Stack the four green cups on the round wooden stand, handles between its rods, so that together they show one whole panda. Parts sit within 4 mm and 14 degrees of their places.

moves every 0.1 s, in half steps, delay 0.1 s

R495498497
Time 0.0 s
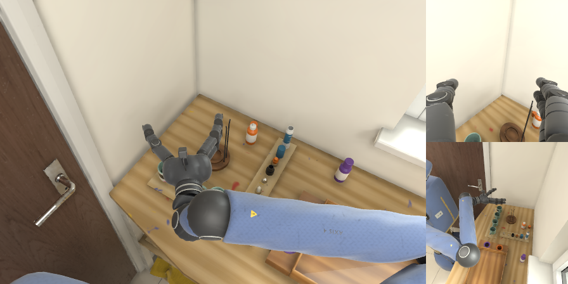C553 R486667390489507599599497511152t500408677i515590678m485590678e607645307

R495496497
R495488497e505498496
R492478496e503486497
R492470496e505480496
R495464497e507476496
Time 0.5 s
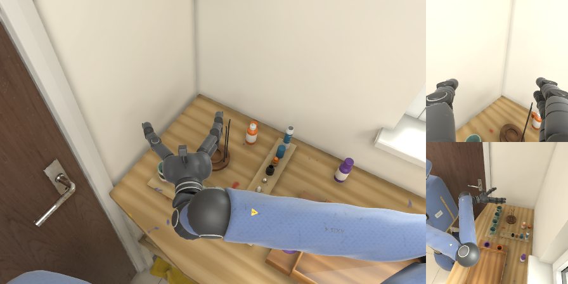C553 R486665390489506599599497511152t500408677i515590678m485590678e607644307

R495458497e505468496
R495450497e501456497
R495452497e501458497
R495460497e505468496
R495462497e507474496
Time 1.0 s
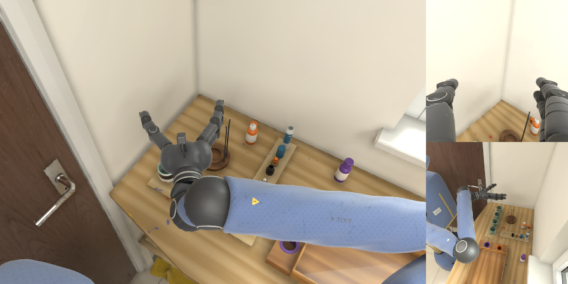C553 R486654390489507599599497511152t500408677i515590678m485590678e606632307

R495462497e507474496
R493464498e506474498
R493460498e506470498
R495458497e510474497
R494456496e509472495
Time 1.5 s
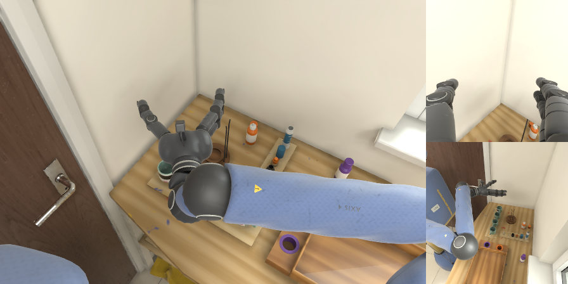C553 R486644390489507599599497511152t500408677i515590678m485590678e606622307

R494452496e507466496
R495452497e507466496
R493456498e507470496
R495460497e508472498
R495458497e509472495
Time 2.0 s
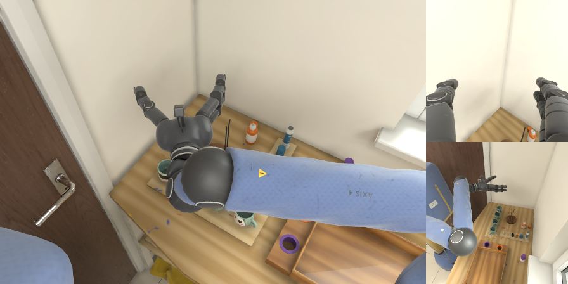C553 R486634390489507599599497511152t500408677i515590678m485590678e606611307

R494458496e509472495
R494454496e507468496
R493452498e507468496
R493456498e507470496
R493458498e507472496
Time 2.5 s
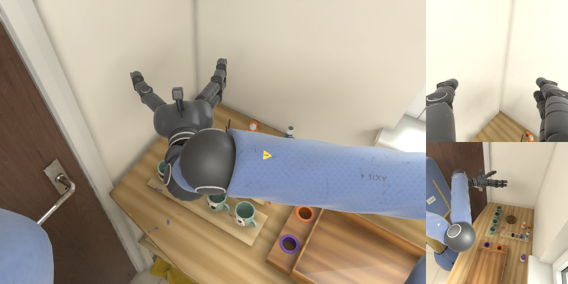C553 R486623390489507599599497511152t500408677i515590678m485590678e606600307

R494464496e509478495
R495464497e509478495
R495462497e509476495
R493460498e509476495
R492458496e507474496
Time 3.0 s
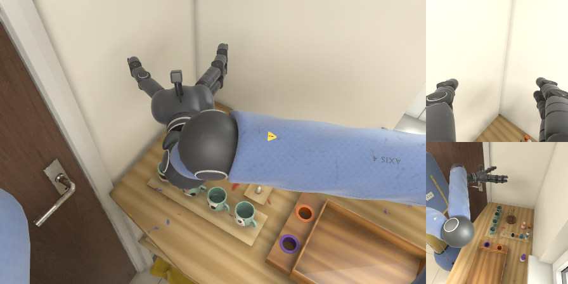C553 R486614390489507599599497511152t500408677i515590678m485590678e606591307

R492460496e507476496
R494460496e509476495
R495460497e509474495
R495460497e509476495
R492462496e509476495
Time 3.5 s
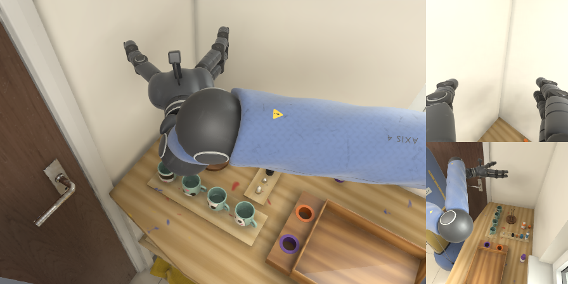C553 R486603390489507599599497511152t500408677i515590678m485590678e606581307

R492458496e509474495
R492458496e509474495
R493464498e511484494
R495472497e515492493
R495480497e513500494
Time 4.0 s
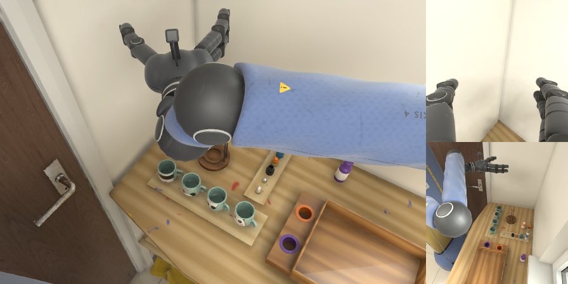C553 R486594390489507599599497511152t500408677i515590678m485590678e606572307

R492488496e511508494
Re509512495
hold
hold
hold
R494518489494500519500t500506500i500494500m500494500
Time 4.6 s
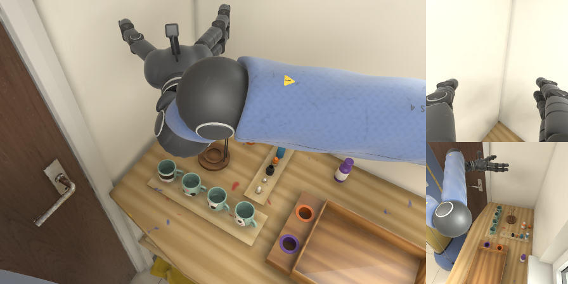C553 R486593390489507599599497511152t500408677i515590678m485590678e607570307

R495540485488500540500t500512500i500488500m500488500
R496556480484500560500t500511500i500489500m500489500
R496560480481500571500t500509499i500490499m500490499e551660450
R495562478478502581500t500507499i500490499m500490499e545650445
R493560477476506588500t500506500i500489500m500489500e533648447
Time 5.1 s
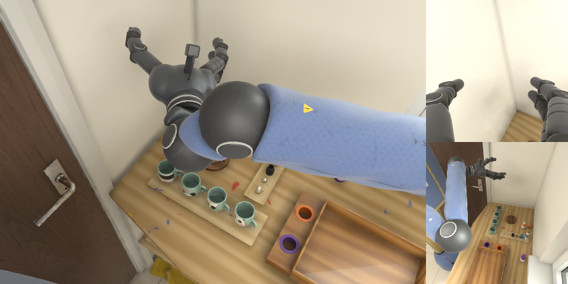C553 R486604387485513598593536509133t500421677i515577678m485577678e613591303

R491558478475508590500t500506500i500488500m500488500e524646444
R491558480473508591500t500507500i500488500m500488500e522642438
R494554483473510591500t500508500i500488500m500488500e514626439
R497550484473514591500t500508500i500488500m500488500
R497550484470516590500t500508500i500488500m500488500
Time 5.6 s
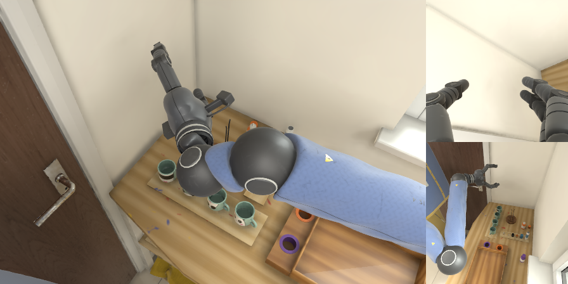C553 R486621383479521596537592488105t500432677i515559678m485559678e618622291

R497548484470516590500t500509500i500495500m500495500
R496548487469518588500t500509500i500495500m500495500
R496548487469518588500t500510500i500497500m500497500e503572444
R496546487469520586500t500509500e504562446
R498548486467522586500t500503500i500495500m500495500e502560449
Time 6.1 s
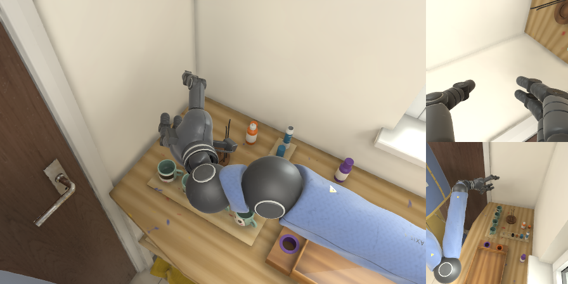C553 R486635379474527593457583464080t500445677i515548678m485548678e618642281

R498546488467524586500i500499500m500499500e499552452
R498548488464524585500t500504500i500497500m500497500e502548453
R496546487464524585500t500514498i500492499m500492499e500542456
R496546487464526583500t500503500i500501500m500501500e501540458
R498546488464528583500e500536456
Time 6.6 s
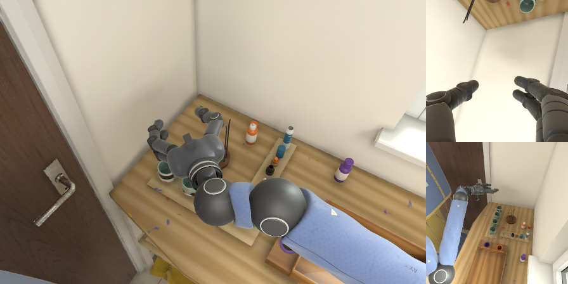C553 R486646376471533590410523463071t500451677i515545678m485544678e618656270

R498544488463528581500e500534456
R498546486461530582500e499532458
R496546487461532582500e500530460
R496548489459532582500e499528458
R498550488459532581500e499528458
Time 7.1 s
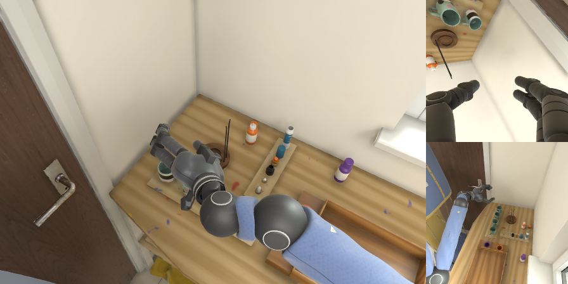C553 R486660372467539586421439497070t500453677i515546678m485546678e616665261

R498550488458534579500e497528459
R498550486458536577500e496526461
R498550486458536577500e495526459
R498554486456536577500
R498556486453538576500
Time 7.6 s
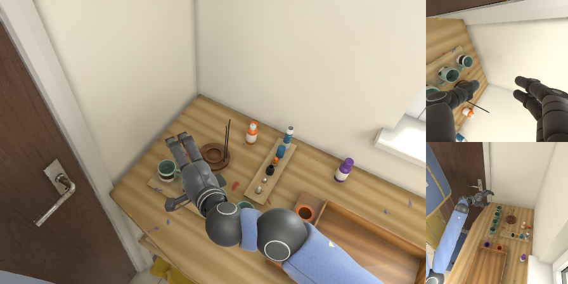C553 R486674369463545581485411542071t500453677i515546678m485546678e615673252

R498558486453538574500
R497562484452540572500
R498566482451540570500e493522458
R498568482450540567500e496518461
R500572481449540565500e491520461
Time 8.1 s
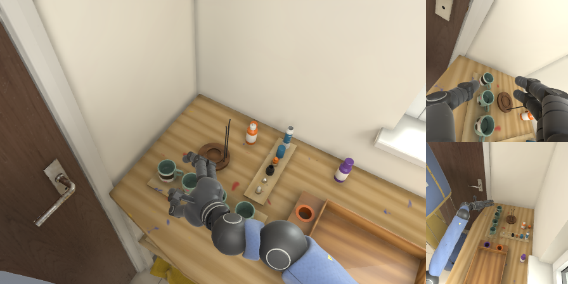C553 R486690364458551575556449566071t500453677i515546678m485546678e612680242

R499566484458532551500e483532459
R498552486467524536500e482534464
R495530491481514519500e488520481
R497512497e498504492
R498500501498500501500e503496497
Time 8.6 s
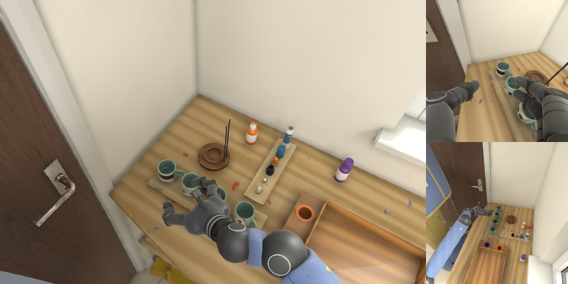C553 R486706360455557568583499556071t500453677i515546678m485546678e607688234

Re505496496
hold
hold
hold
hold
R494496500
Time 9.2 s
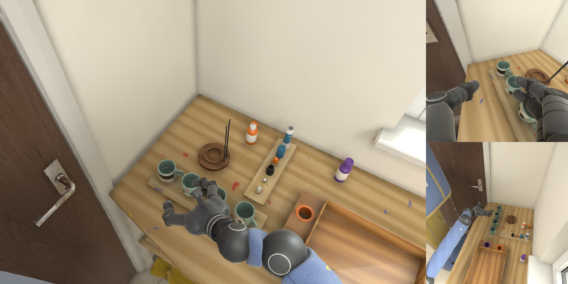C553 R486706360454558568583500556071t500453677i515546678m485546678e608687234

hold
hold
hold
R517506507500494500500
R540514514500488500500
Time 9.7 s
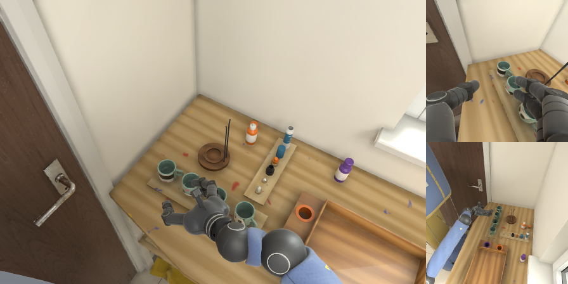C553 R485706360454558568583500556071t500453677i515546678m485546678e607687235

R567522525502482499500
R581528530500478500500e545450477
R586530533500474500500e544448486
R584528532500476500500e535454493
R564522523500480500500
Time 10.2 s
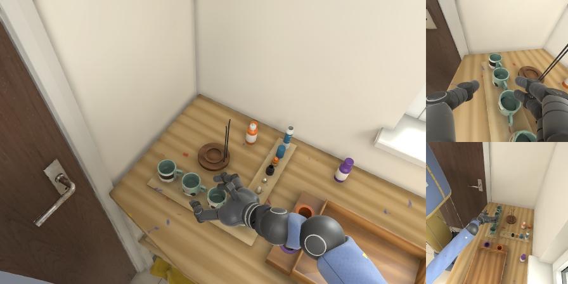C553 R504713367442557558571500570071t500453677i515546678m485546678e616678231

R543514516500486500500
R520506508
hold
hold
hold
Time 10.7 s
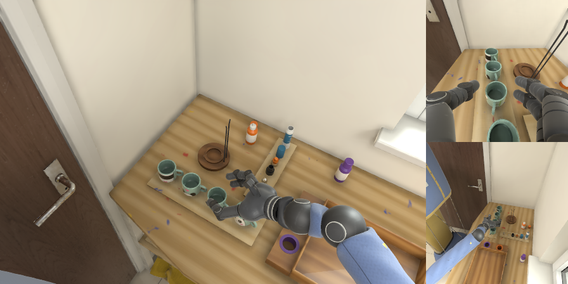C553 R512715370438557553565500576071t500453677i515546678m485546678e619673231

hold
hold
R491518505
R484538509
R483552512
R489554510t500503500i500497500m500497500
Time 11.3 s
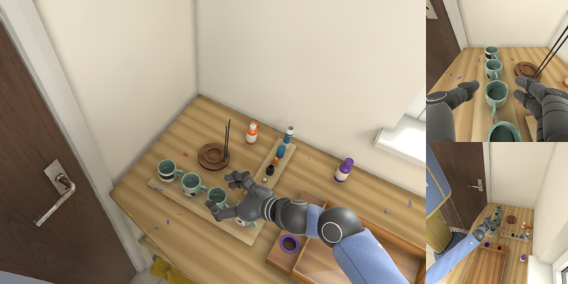C553 R511720371438557553565500576071t500453677i515546678m485546678e618676231

R491550505t500505500i500496500m500496500e489518497
R494540502t500503500i500498500m500498500
R498520501t500506499i500495499m500495499
Rt500499500i500499500m500499500
Ri500501500m500501500
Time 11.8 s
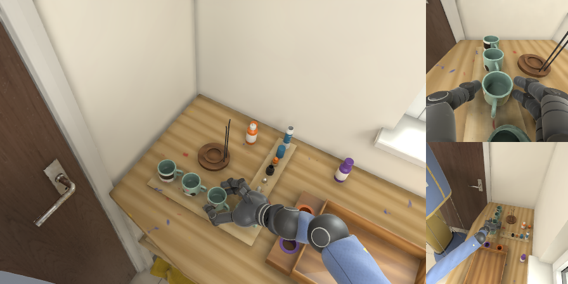C553 R509731372438557553565500576063t500457677i515542678m485542678e614680231

hold
Rt500505500i500496500m500496500
Rt500505500
Rt500505500
Rt500505500i500495500m500495500
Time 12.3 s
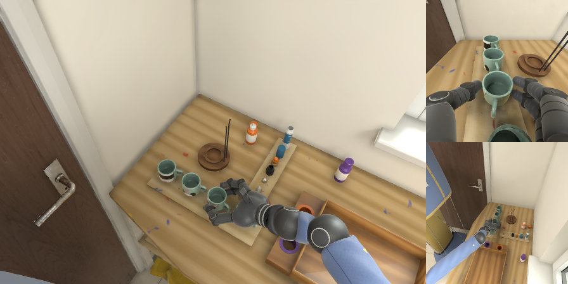C553 R509731372438557553565500576058t500459677i515540678m485540678e614680231

Rt500505500i500495500m500495500
Rt500501500i500500501m500500501
Rt500506498i500497499m500496499
Rt500512497i500492498m500492498
Rt500516496i500488497m500488497
hold
Ri500488498m500488498
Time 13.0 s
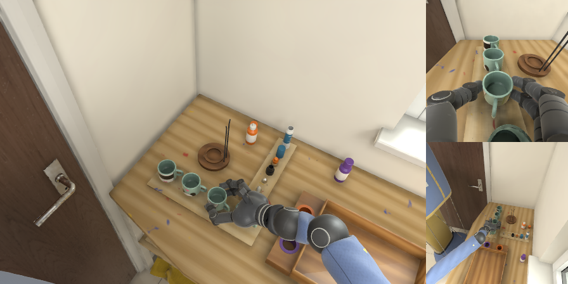C553 R509731372438557553565500576051t500463676i515537678m485537678e614680231

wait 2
R498474501
R496446501
R496414508499498498500
R494396514500496500500e525454538
R492386528500494500500
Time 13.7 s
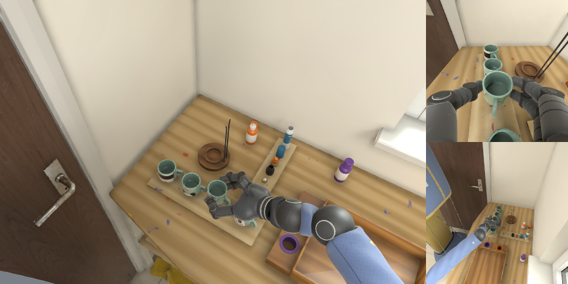C553 R509719373438558553565500576051t500463676i515537678m485537678e616677234

R491386537500490500500
R489392544500488500500
R487394550500488500500e511440585
R485402564499484498500
R483414577499482498500
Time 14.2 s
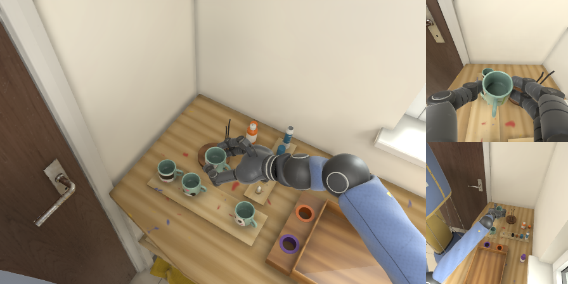C553 R507691384433557548558499581051t500463676i515537678m485537678e621664252

R480436595500478500500
R478456606500476500500
R476478609500476500500
R479494604500476500500e453448614
R482502581500482500500
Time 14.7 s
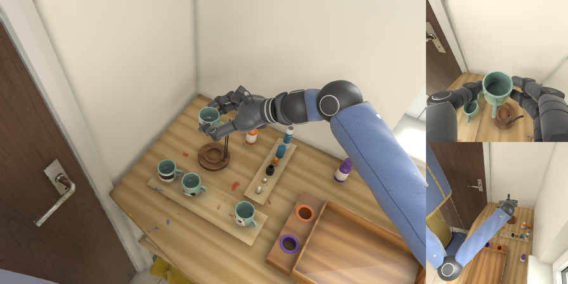C553 R502679409425557532540500592051t500463676i515537678m485537678e614650282

R487500557501488497500
R492498526
hold
R499498498
hold
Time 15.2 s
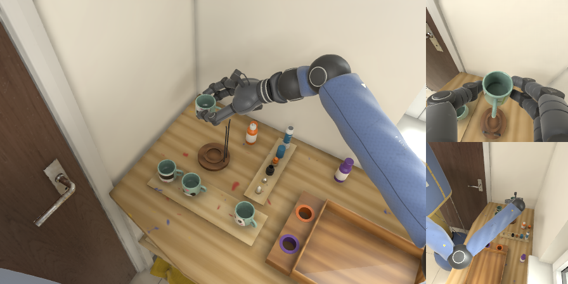C553 R500679419423557526532500595051t500463676i515537678m485537678e607642297

hold
hold
hold
R496500499
hold
hold
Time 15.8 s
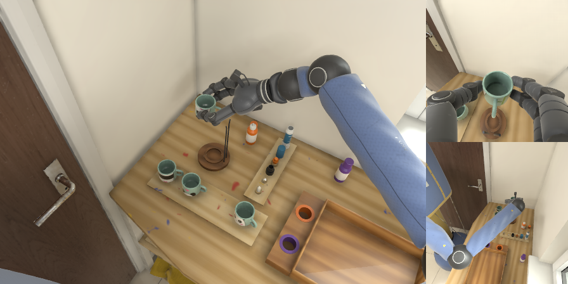C553 R500680420423558527532500595051t500463676i515537678m485537678e607643297

hold
R515508493
R529520486
R535534484
R527546487
